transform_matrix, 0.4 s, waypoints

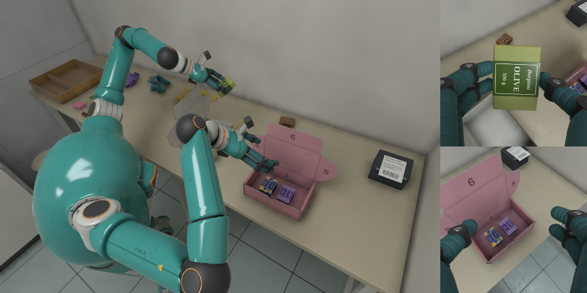R 521 -191 347, 77 0 -64, 1 -100 0, 85, tips 0 -52 145, 12 50 146, -12 51 147. L 518 190 350, 77 1 -64, 1 -100 0, 47, tips 0 35 145, 12 -29 147, -12 -29 147. Base. Camera 317 -614 855, 14 69 -71, 95 -29 -10
right matrix: 0.637 0.007 0.771 0.521 0.006 -1.000 0.004 -0.191 0.771 0.002 -0.637 0.347; gripper: 0.085; thumb: 0.000 -0.052 0.145; index: 0.012 0.050 0.146; middle: -0.012 0.051 0.147
left matrix: 0.644 0.010 0.765 0.518 0.006 -1.000 0.008 0.190 0.765 -0.001 -0.644 0.350; gripper: 0.047; thumb: 0.000 0.035 0.145; index: 0.012 -0.029 0.147; middle: -0.012 -0.029 0.147
base: 0.000 0.000 0.000

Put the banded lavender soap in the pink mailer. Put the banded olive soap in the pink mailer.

right matrix: 0.638 0.006 0.770 0.521 0.006 -1.000 0.003 -0.191 0.770 0.003 -0.638 0.347; index: 0.012 0.051 0.146
left matrix: 0.642 0.009 0.767 0.518 0.006 -1.000 0.007 0.191 0.767 0.000 -0.642 0.350; gripper: 0.032; thumb: 0.000 0.024 0.143; index: 0.012 -0.021 0.145; middle: -0.012 -0.021 0.145
base: 0.004 -0.011 -0.130
